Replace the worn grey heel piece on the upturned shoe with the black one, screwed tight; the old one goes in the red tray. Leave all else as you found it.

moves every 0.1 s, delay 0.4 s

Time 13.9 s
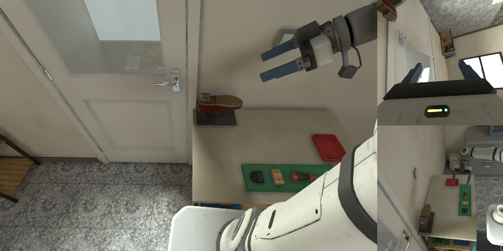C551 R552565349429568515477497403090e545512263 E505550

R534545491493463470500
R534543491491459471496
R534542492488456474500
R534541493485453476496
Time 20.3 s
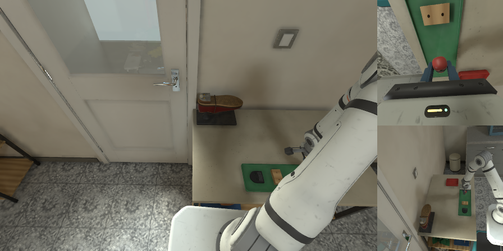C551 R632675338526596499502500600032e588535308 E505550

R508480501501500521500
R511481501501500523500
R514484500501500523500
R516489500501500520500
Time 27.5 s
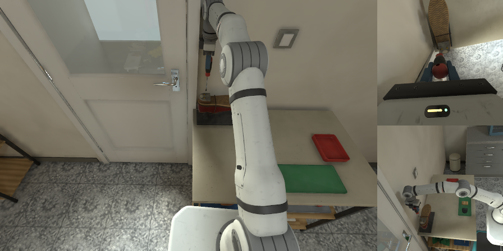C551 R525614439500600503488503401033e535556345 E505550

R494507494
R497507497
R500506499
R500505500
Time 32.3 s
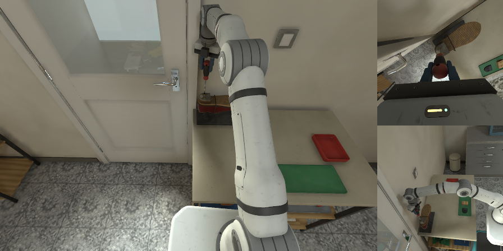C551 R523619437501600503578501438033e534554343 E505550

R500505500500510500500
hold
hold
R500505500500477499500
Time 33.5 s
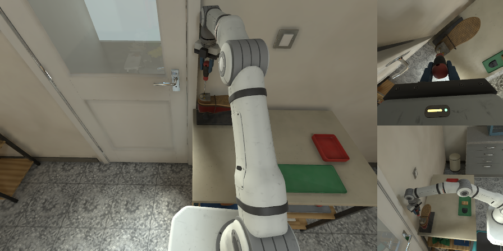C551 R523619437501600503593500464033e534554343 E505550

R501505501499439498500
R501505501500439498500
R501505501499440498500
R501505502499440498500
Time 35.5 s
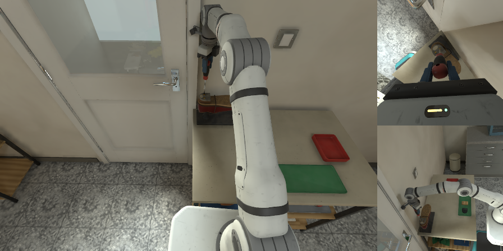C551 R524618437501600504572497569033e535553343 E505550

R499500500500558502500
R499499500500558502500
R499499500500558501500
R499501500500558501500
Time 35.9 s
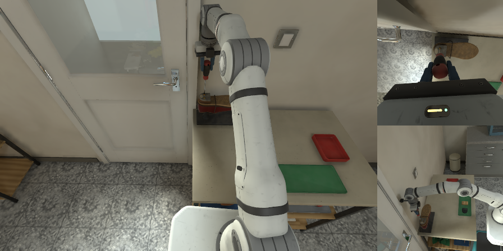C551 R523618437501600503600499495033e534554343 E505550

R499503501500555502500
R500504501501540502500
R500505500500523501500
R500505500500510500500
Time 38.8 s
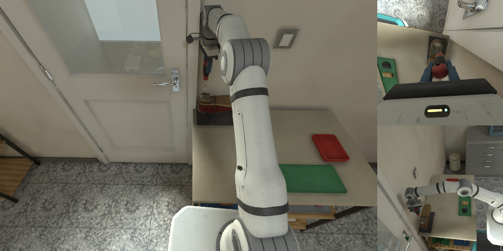C551 R524619438500600504458496591033e535554343 E505550

R499499498500557502500
R499499499500558501500
R499499499500558501500
R499500499500558502500
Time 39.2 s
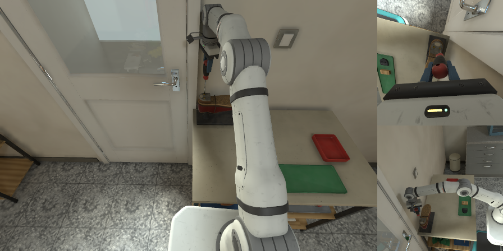C551 R524618437500600504488496599033e535553343 E505550

R499500499500558502500
R499499499500557502500
R499499499500557502500
R499499499500558502500
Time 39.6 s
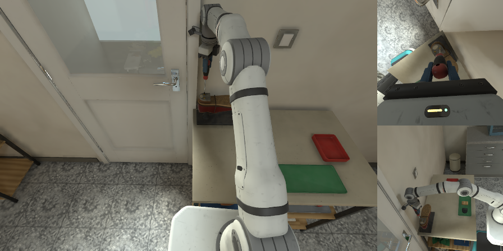C551 R524618437501600504565496576033e535553343 E505550

R499500500500558501500
R499500501500558501500
R499500501500558502500
R500501500500558502500
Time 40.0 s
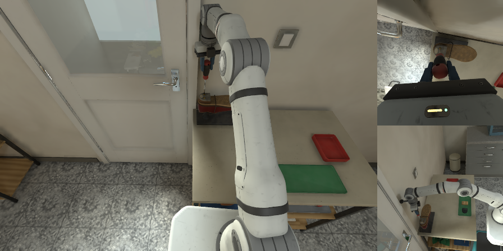C551 R523618437501600503600499505033e534553343 E505550

R500502500500555502500
R499504501500540501500
R499505500500523501500
R500505500500510500500
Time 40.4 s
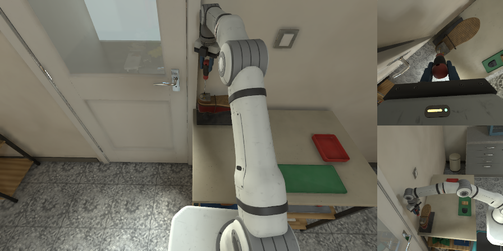C551 R523618437501600503571501430033e534554343 E505550

R500505500
hold
R500505500500500500500
hold
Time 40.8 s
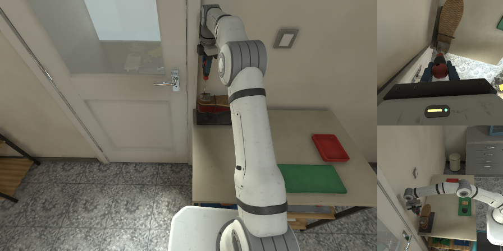C551 R523619437500600503529503404033e534555344 E505550

hold
R500505500499476499500
R500505500500453499500
R501505500500441498500
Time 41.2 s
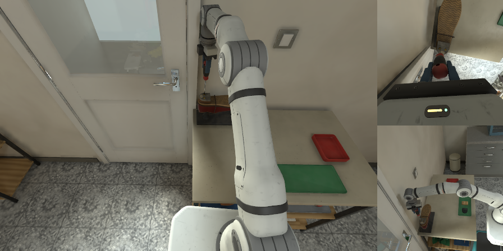C551 R523619437500600503527503404033e534555344 E505550

R501505500500440498500
R501505500500440498500
R501505500500440498500
R501505500500440498500
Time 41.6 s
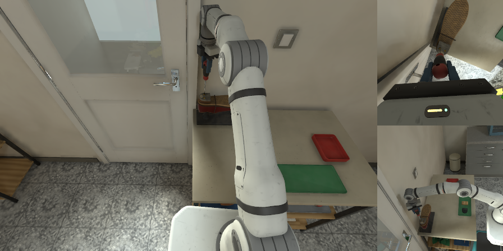C551 R523619437500600503563502422033e534554344 E505550

R501505501499440498500
R501505501499439498500
R501505501500439498500
R501505501500440498500
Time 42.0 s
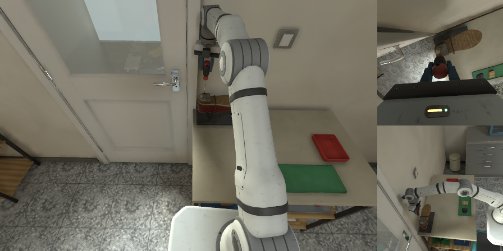C551 R523619437501600504600499495033e534553343 E505550

R501505502500440498500
R501505502499440498500
R500505502500440498500
R500505501500440498500
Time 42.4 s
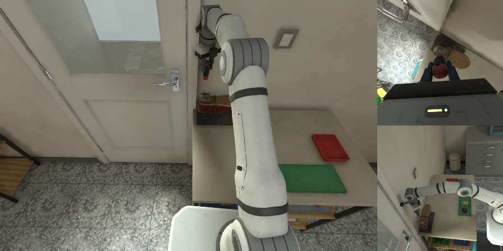C551 R524619437501600504570496571033e535553343 E505550

R500504501500443498500
R500501501500460499500
R500497501500484500500
R500497500500516500500
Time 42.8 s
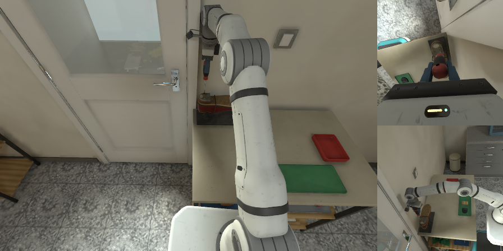C551 R524618437500600505495495600033e535553343 E505550

R500497499500541501500
R499499498500554502500
R500499499500557502500
R499499499500558501500
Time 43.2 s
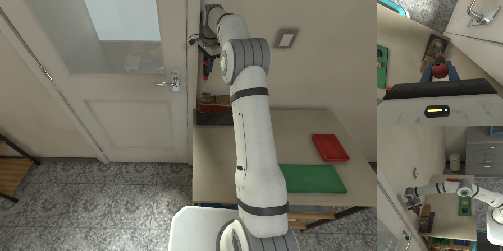C551 R524618437499600504455496589033e535553343 E505550

R499499499500558501500
R499500499500558502500
R500500499500558502500
R500500499500558502500
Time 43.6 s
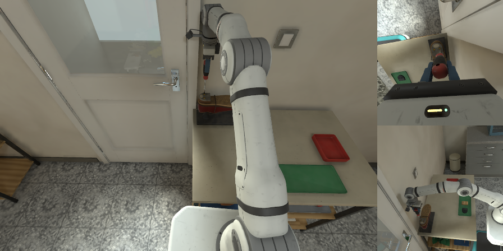C551 R524618437500600504528496596033e535553343 E505550

R498499499500558502500
R498499499500557502500
R499499500500557502500
R500500500500558502500
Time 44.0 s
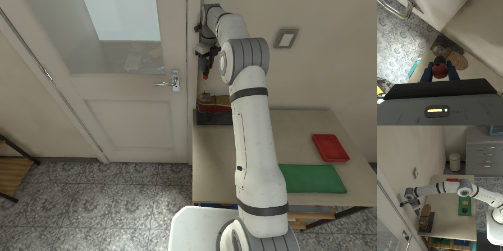C551 R524618437501600504590498544033e534553343 E505550

R499500501500558502500
R499501501500558501500
R499502501500555501500
R500504500500540501500
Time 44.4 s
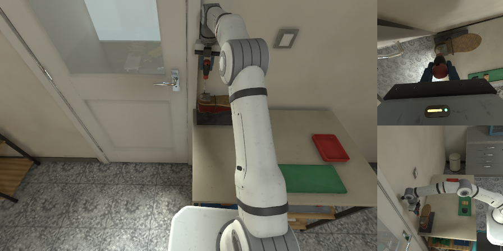C551 R523618437501600503594501465033e534554343 E505550

R500505500500524501500
R500505500500511501500
hold
R500505500500500500500
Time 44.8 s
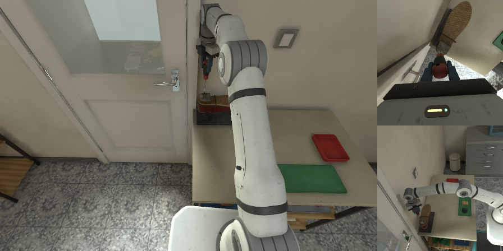C551 R523618437501600502541502409033e534555344 E505550

hold
hold
R500505500499476499500
R500505500499453499500
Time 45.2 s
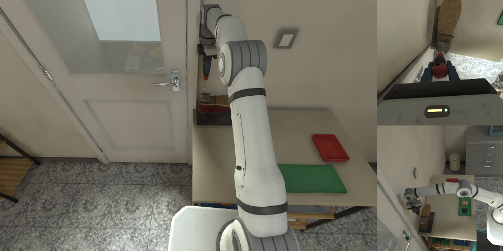C551 R523618437500600503527503404033e534555344 E505550

R501505500500441498500
R501505499500440498500
R501505500500440498500
R501505500500440498500
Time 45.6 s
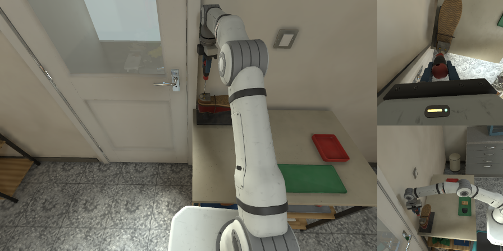C551 R523618437500600503546502411033e534555344 E505550

R501505501500440498500
R501505501500440498500
R501505501500440498500
R501505501500439498500
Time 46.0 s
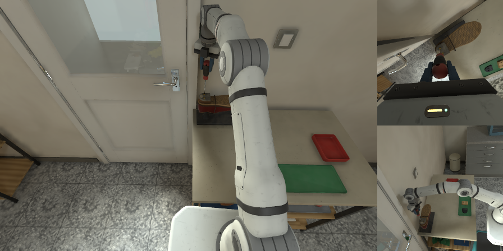C551 R523618437501600504597500474033e534553343 E505550

R501505501500439498500
R501505502500440498500
R500505502500440498500
R500505502500440498500
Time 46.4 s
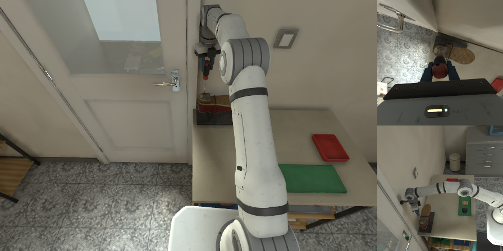C551 R524618437501600504584497554033e535553343 E505550

R500505502500440498500
R500504502500443498500
R500501501500461499500
R500497501500484499500
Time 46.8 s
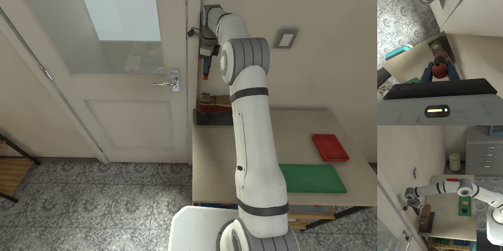C551 R524618437500600505516495599033e535553343 E505550

R500497500500516500500
R500497499500541501500
R499499498500554502500
R499499499500557502500
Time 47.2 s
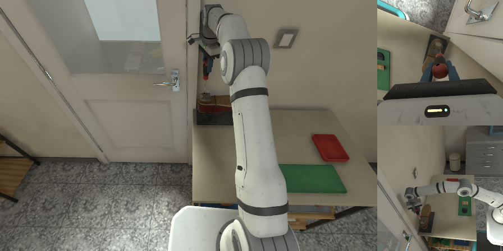C551 R524618437500600504453496588033e535553343 E505550

R499500499500558501500
R500499499500558501500
R499499498500558502500
R499499499500558502500
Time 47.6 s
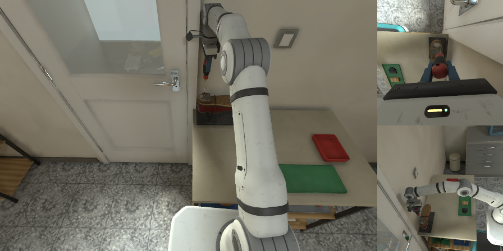C551 R524618437500600504508496600033e535553343 E505550

R499500499500557502500
R499500500500557502500
R499500500500558502500
R500499500500558501500
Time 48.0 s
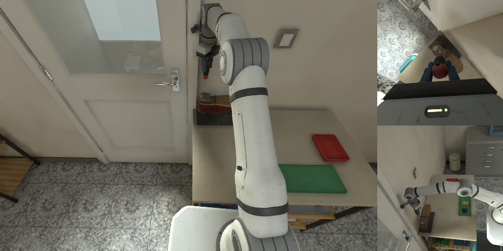C551 R524617437501600504579497561033e534553343 E505550

R499500500500558501500
R499500500500558502500
R499501500500558502500
R500502501500555502500
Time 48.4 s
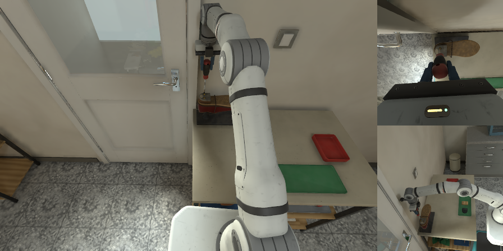C551 R523617437501600503599500484033e534554343 E505550

R500504501500540501500
R500505500500523501500
R500505500501510500500
R500505500500504500500
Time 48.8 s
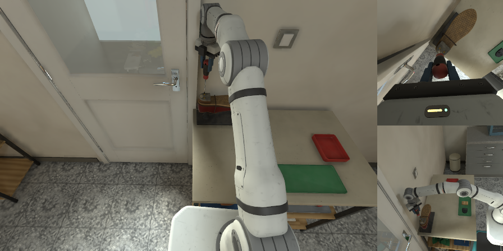C551 R523618437500600502556502417033e534555344 E505550

hold
hold
R500505500500476499500
R500505499500453499500
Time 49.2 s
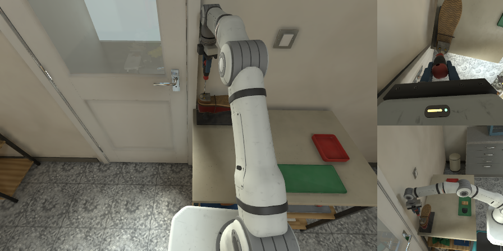C551 R523618437500600503528503404033e534555344 E505550

R500505499500441498500
R501505500500440498500
R501505500499440498500
R501505500499440498500
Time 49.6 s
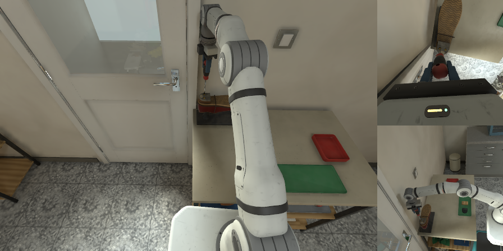C551 R523618437500600503546502411033e534554344 E505550

R501505500500440498500
R501505500500440498500
R501505501500439498500
R501505501499439498500
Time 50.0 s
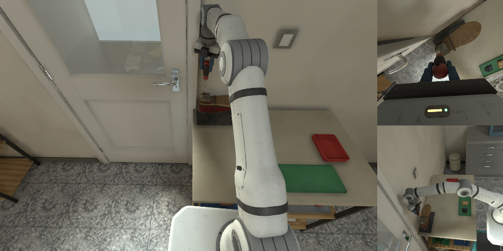C551 R523618437501600503597500474033e534554343 E505550

R501505501500440498500
R501505501500440498500
R501505502500440498500
R500505502499440498500
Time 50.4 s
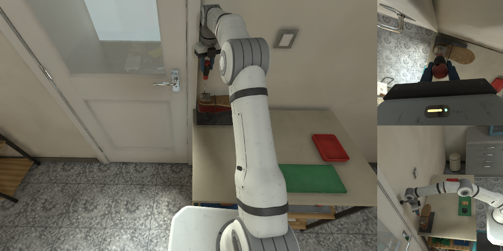C551 R524618437501600504584497555033e534553343 E505550

R500505502500440498500
R500504502500443498500
R500501501500460499500
R500497501500484499500
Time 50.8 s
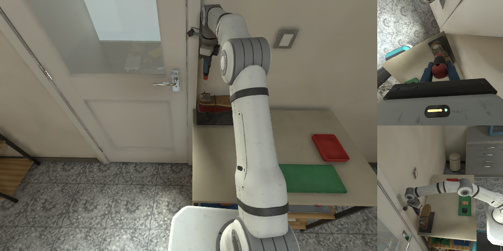C551 R524618437500600505516495599033e535553343 E505550

R500497500500516500500
R500497499500541501500
R500499498500554502500
R499499498500557502500
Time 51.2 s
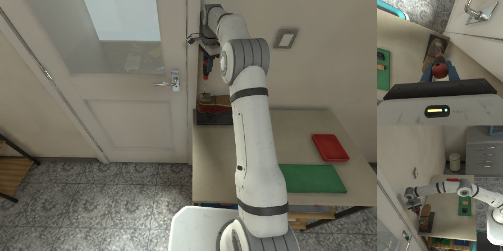C551 R524618437500600504453496588033e535554343 E505550

R499499498500558501500
R499499499500558501500
R499500500500558502500
R499500499500558502500
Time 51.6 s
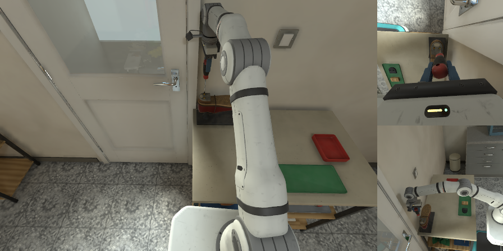C551 R524617437500600504508496600033e535553342 E505550

R499500499500558502500
R499499499500558501500
R499499500500557502500
R499500500500557502500
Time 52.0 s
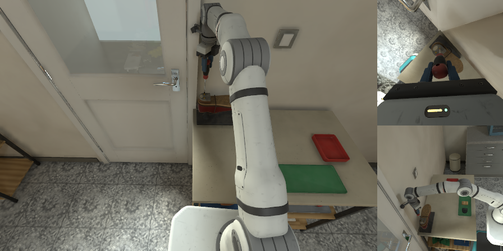C551 R524617437501600504579497562033e534553343 E505550

R500500500500558502500
R499500501500558501500
R499500501500558502500
R499502501500555502500
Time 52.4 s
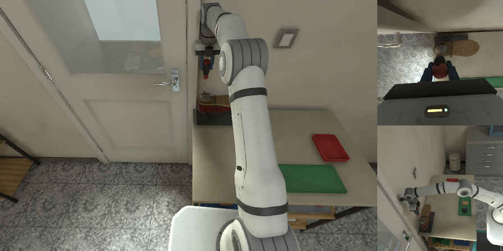C551 R523617437501600503599500485033e534554343 E505550

R501504500500541501500
R500506500500524501500
R500505500500510500500
R500505500500503500500
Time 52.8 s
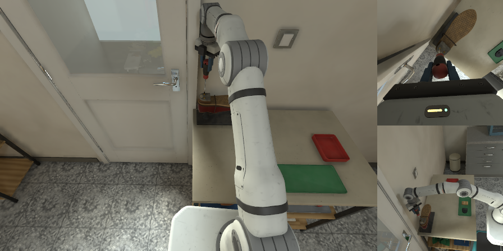C551 R523617437500600502556502417033e534555344 E505550

hold
hold
R500505500500476499500
R500505500500453499500
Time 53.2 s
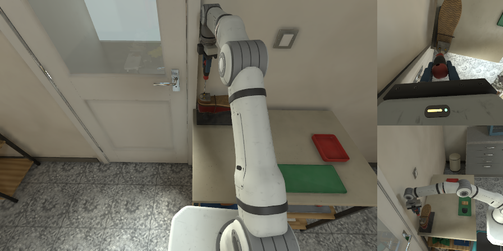C551 R523618437500600503528503404033e534555344 E505550

R500505500500441498500
R500505500500440498500
R501505500500440498500
R501505500500440498500
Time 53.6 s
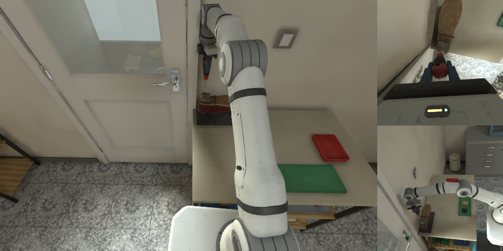C551 R523618437500600503546503411033e534554344 E505550

R501505500500440498500
R501505501500440498500
R501505501499440498500
R501505502499440498500
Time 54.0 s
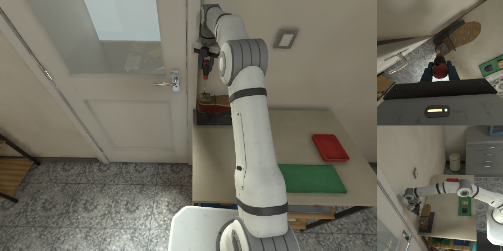C551 R523618437501600504597500474033e534553343 E505550

R501505501500439498500
R501505501500439498500
R501505501500440498500
R500505502500440498500
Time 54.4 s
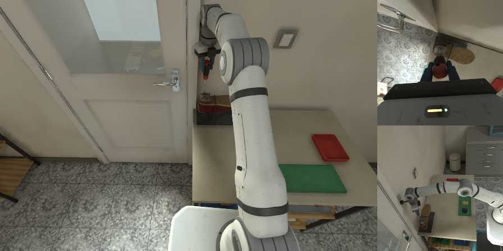C551 R524618437501600504584497554033e534553343 E505550

R500505502500440498500
R500504502500443498500
R500500502500461499500
R500497501500484500500
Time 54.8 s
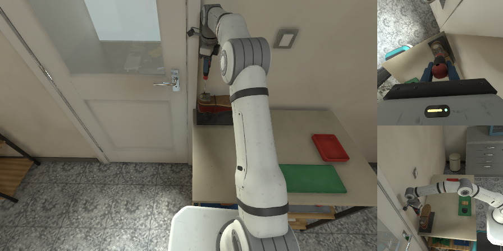C551 R524618437500600505516495599033e535553343 E505550

R500497500500516500500
R499497499500541501500
R499499498500554501500
R500499499500557502500
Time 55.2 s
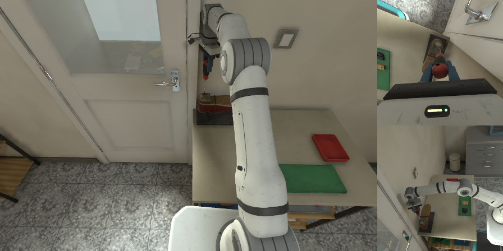C551 R524618437500600504453496588033e535553343 E505550

R500499499500558502500
R500499499500558502500
R499500499500558501500
R498500499500558501500
